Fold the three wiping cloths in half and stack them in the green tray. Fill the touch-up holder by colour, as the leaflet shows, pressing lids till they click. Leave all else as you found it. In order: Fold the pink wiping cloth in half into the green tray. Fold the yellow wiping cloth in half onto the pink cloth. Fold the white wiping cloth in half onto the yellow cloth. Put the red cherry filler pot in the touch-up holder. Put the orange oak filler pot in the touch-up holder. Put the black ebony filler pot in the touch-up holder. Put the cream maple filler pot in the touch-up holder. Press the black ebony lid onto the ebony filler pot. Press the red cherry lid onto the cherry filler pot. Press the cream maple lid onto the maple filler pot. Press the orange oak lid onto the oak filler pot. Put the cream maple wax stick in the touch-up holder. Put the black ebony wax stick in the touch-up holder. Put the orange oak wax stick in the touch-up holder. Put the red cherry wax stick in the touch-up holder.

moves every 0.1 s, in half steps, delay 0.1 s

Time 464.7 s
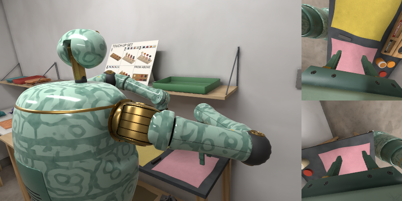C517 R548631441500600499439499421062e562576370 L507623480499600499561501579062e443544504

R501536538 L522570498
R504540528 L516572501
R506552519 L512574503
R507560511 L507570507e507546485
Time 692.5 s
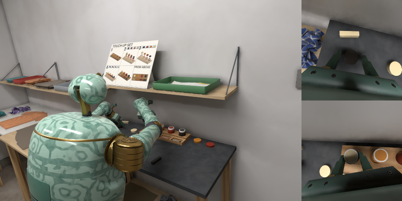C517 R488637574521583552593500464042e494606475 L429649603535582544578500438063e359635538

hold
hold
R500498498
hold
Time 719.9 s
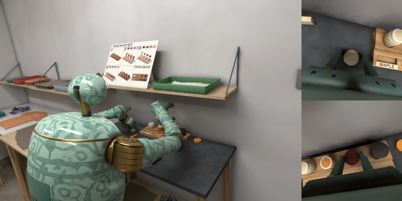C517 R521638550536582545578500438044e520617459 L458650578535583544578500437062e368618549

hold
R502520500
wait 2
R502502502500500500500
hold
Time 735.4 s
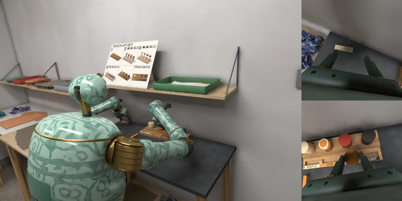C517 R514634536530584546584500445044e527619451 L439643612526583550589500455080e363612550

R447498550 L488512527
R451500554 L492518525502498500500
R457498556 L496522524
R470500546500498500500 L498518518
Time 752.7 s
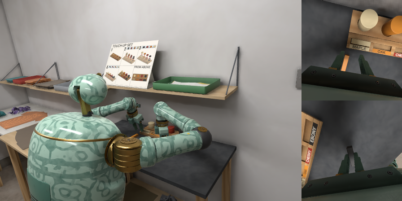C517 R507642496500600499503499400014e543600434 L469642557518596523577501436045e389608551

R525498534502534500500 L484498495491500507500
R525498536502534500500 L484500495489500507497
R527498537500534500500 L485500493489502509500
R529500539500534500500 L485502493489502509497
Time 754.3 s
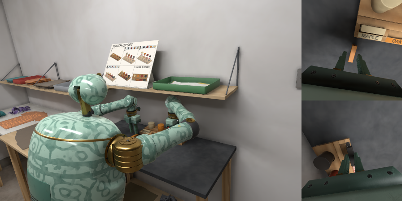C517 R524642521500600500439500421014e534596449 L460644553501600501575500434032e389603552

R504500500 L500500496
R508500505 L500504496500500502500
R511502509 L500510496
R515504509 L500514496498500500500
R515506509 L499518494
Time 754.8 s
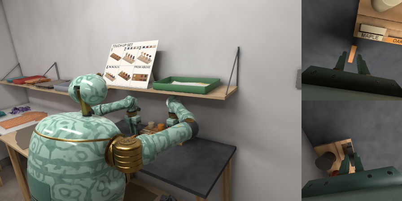C517 R526642522500600500439500421014e533596450 L460645553500600501575501434032e389604552

R513506509 L498518496
R509506507 L498516498
L500510498
R502500500
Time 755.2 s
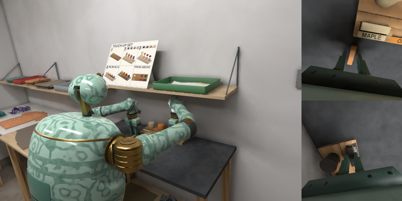C517 R529644524500600500439500421014e532597452 L460649552500600500575500434032e389607552

L498500498
hold
R498498500
hold
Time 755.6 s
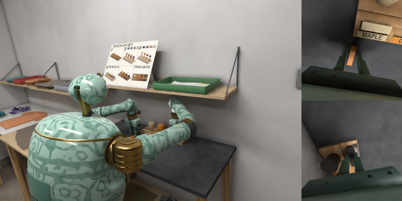C517 R529644524500600500439500421014e532597452 L460650552500600500575500434032e389607552

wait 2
R500500498
R500504498
R498506498
R498508500
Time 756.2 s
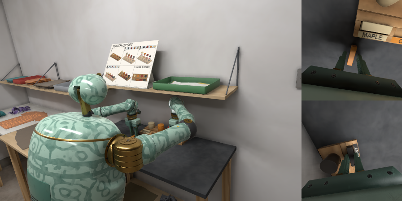C517 R529645524500600500439500421014e532597452 L460650552500600500575500434032e389607552

R498510500
R500508500
R500506498
R500504498
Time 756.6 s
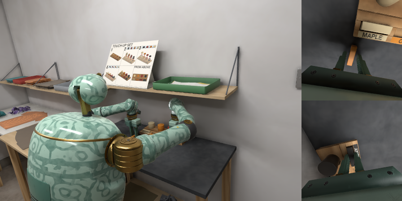C517 R529647524500600500439500421014e532599452 L460650552500600500575500434032e389607552

R498504498
R498504500
hold
R500498500
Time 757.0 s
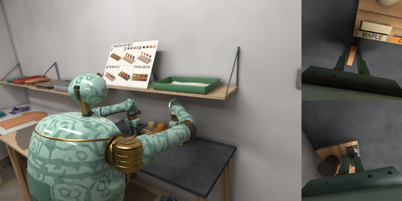C517 R529647524500600500439500421014e532599452 L460650552500600500575500434032e389607552

hold
hold
R498498498
hold
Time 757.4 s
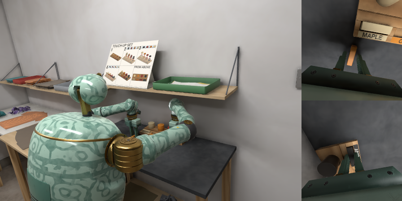C517 R529647524500600500439500421014e532599452 L460650552500600500575500434032e389607552

hold
R500500498500500500510 L500498500500500500476
R500498498500500500509
hold
L498500498
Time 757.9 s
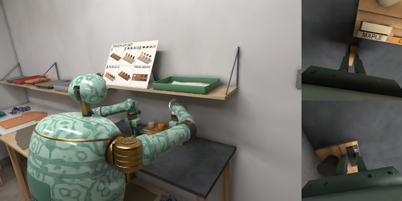C517 R529647524500600500439500421023e532599452 L460650552500600500575500434015e389607552

R498500500
hold
hold
hold
hold
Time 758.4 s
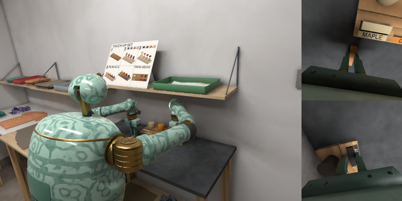C517 R529647524500600500439500421023e532599452 L460650552500600500575500434015e389607552

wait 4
R498500500
hold
hold
R498486500 L500486500
R496474496500500500503 L500474500500498500500
R495472484 L504470496500486500500
R493480469500500500503 L509474493500474500500
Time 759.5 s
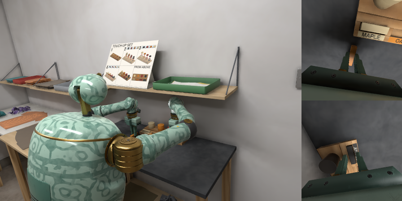C517 R528644524500600500439500421026e532598452 L460647552500600500576500435015e389605552

R494488453 L515480491500466500500
R493492441500500500505 L517486489500464500500
R494496437 L519490488500464500500
R493496439500500500507 L521494488502466500500
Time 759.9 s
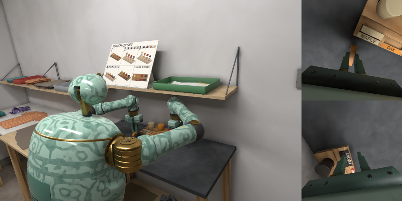C517 R527642514500600501439501421034e538596444 L463643550500600499590500456015e392601552

R495496443 L521496490502464498500
R499496448498500502507 L519498490500464498500
R500496450 L521498490500464500500
R500498450498500500508 L521498492500466500500
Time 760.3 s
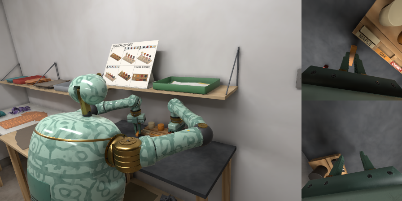C517 R526641502500600500439500421048e544596433 L468643548500600500598499481015e396598552

R500498450 L523496490500466500500
R502498450500500500507 L521496490500464498500
R504498450 L523498490500464498500
R505498448500500502507 L523498492502464500500
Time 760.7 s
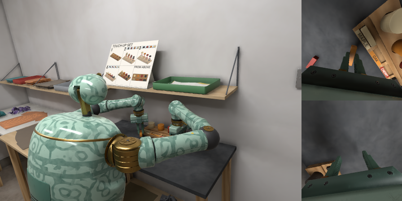C517 R527641491500600500439501421063e547595423 L473643546501600500600499508015e400595550

R505496448 L525498492502464500500
R507496448498500500507 L525498490500464500500
R508496451 L525498490500464498500
R508496451498500500509 L525498494500464498500
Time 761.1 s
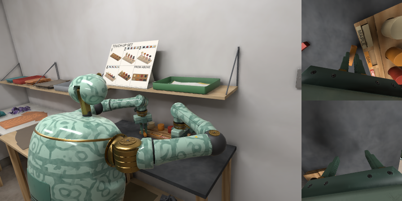C517 R528641481500600500439500421077e550595413 L478643544500600500594500534015e406593549

R511494447 L527500494500464500500
R513490445500500500510 L526498496500466500500
R515484445 L530498499502466498500
R517478445500500500509 L532498501502464498500
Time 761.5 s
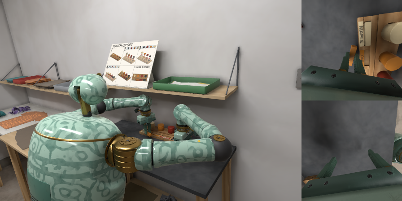C517 R530640471500600500439500421096e551594402 L483643544500600500584500554015e411591546

R521472444 L534500503500464500500
R521470446498500500504 L534500505500466500500
R516476457 L528500504500474498500
R510484473 L518498504500482498500
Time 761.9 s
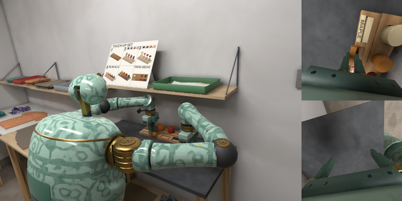C517 R535634458500600500439500421109e550591389 L491643544500600500565500576015e418589542

R503492486
R500496496
hold
hold
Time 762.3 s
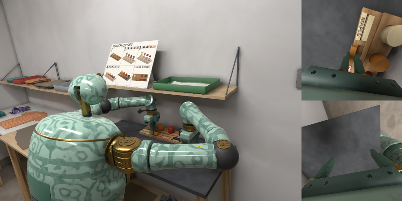C517 R536633456500600500439500421109e549590386 L493643545501600500561500579015e420589541

hold
L502498502
L505500507
L509500509
L511502511
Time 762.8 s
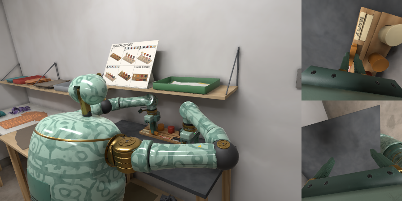C517 R536633456500600500439500421109e549590386 L494643546501600500561500579015e421589541

L511504513502500500500
L511504515
L509504511
L505502507
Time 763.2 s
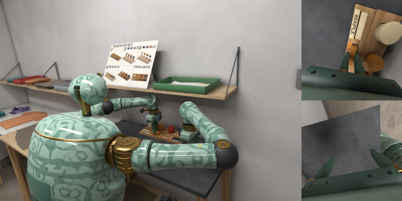C517 R536633456500600500439500421109e549590386 L496644549500600500561500579015e424590538

hold
L500500500
hold
hold
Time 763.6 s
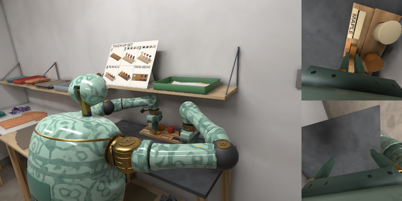C517 R536633456500600500439500421109e549590386 L497644549500600500561499579015e425591538

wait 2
L498500500
L498504500
L500508500
L500510500
L500510498
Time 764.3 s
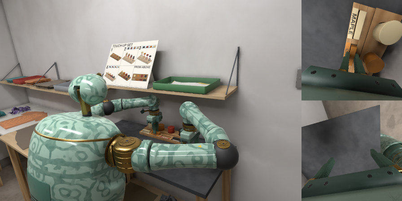C517 R536633456500600500439500421109e549590386 L497645550500600500561499579015e425591538

L498508498
L498504500
L498498500
hold
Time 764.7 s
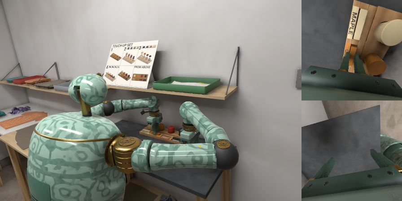C517 R536633456500600500439500421109e549590386 L497647549501600500561499579015e425592538

hold
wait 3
L500500498500500500510
L500500500500500500509
hold
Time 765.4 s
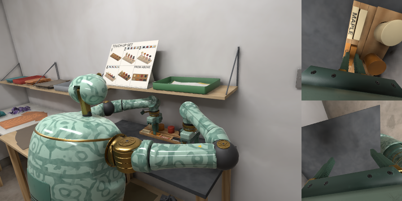C517 R536633456500600500439500421109e549590386 L497647549500600500561499579015e425592538

hold
L498498498
L498488498
L498474498498500500500
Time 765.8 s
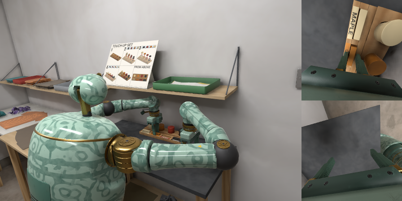C517 R536633456500600500439500421109e549590386 L497647549500600500561499579024e425592538

L483474490498510500500
L460482480498524500500
L444490475498532498500
L438494472496536498503
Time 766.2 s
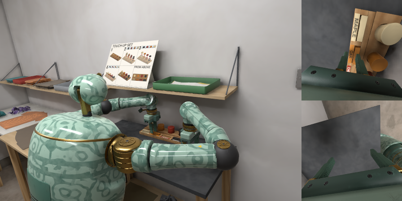C517 R536633456500600500439500421109e549590386 L491643547501600499569500572024e421590541

L440498475494536499500
L444498477494538499500
L448498479494538499500
L447500481496538500500
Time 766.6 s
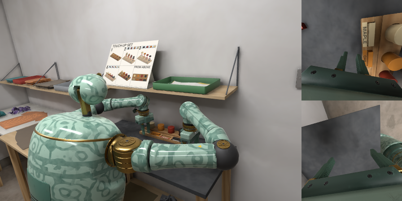C517 R536633456500600500439500421109e549590386 L480642542502600496586500551027e408592548

L449500481496538500500
L449498481494538499504
L449500481494538499500
L449500481496536500500
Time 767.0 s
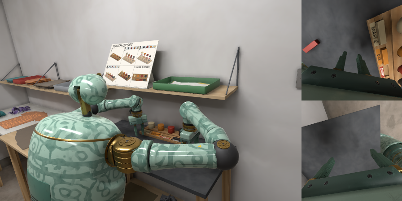C517 R536633456500600500439500421109e549590386 L469642538502600493597500526031e398594551

L449500481496536500500
L450498479494538501500
L448500477494538501500
L446502477496536502500
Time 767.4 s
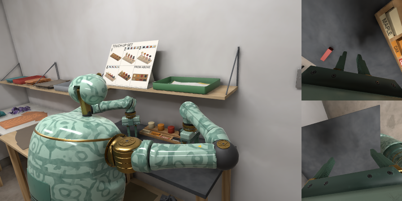C517 R536633456500600500439500421109e549590386 L459642534500599490600500499031e389596553

L444504477496536502500
L444504475496538502500
L444506473496538502500
L444506473496536502500
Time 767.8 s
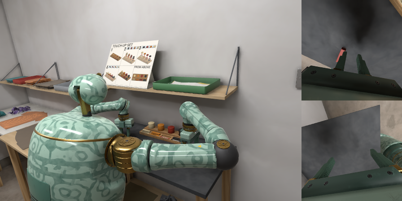C517 R536633456500600500439500421109e549590386 L447643529497599488596500472031e380598554

L452506478496530502500
L465504483496522502500
L483502490498512502500
L494500497
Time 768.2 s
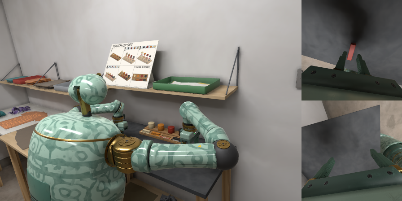C517 R536633456500600500439500421109e549590386 L438644525494599487588499453031e374600554

L498498500
hold
hold
L500504500
L500508500
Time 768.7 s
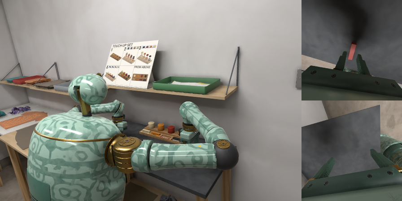C517 R536633456500600500439500421109e549590386 L438644525493599487588500453031e373599554

L500512500
L498516500
L498518500
L498516498
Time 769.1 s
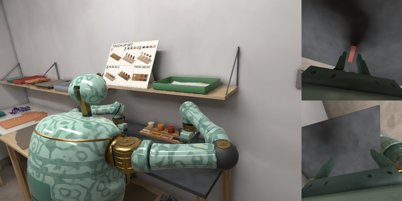C517 R536633456500600500439500421109e549590386 L438647525493599487588500453031e373601553

L500512498502498500500
L500508500
L500504500
hold
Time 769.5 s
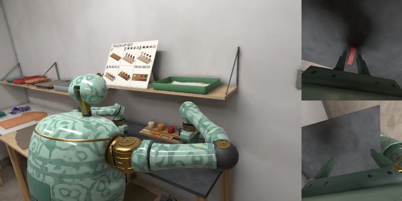C517 R536633456500600500439500421109e549590386 L438650525493599487589500453031e373603553

hold
L500498500500500500477
hold
hold
L498500498
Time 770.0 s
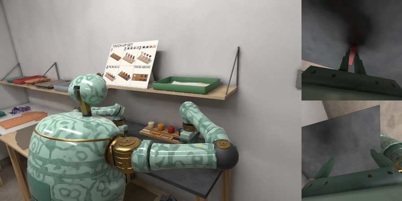C517 R536633456500600500439500421109e549590386 L438650525493599487589500454015e373603553

hold
hold
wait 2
L500484500
L502470500500498500500
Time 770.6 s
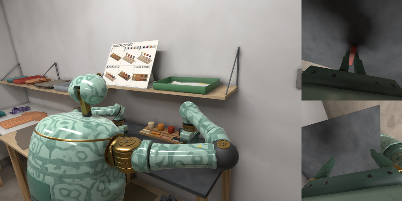C517 R536633456500600500439500421109e549590386 L438650525493599487589500454015e373603553

L516468499500484500500
L532474501500470500500
L548482502500464500500
L556488505500464500500
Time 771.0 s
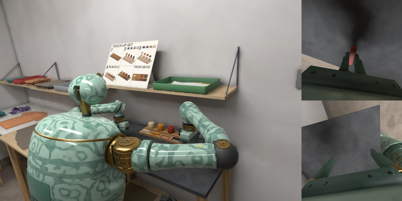C517 R536633456500600500439500421109e549590386 L441644525494599486593500464015e376599554

L558494503500464500500
L558496501500464498500
L560498499500464498500
L562498501502464498500
